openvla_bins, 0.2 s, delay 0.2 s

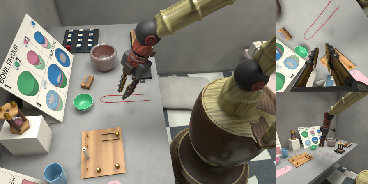R -53 -5 857, -31 62 72, 74 63 -23, 22. Camera 801, 0 -64 -77

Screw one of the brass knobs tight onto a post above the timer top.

121 160 126 134 129 100 42
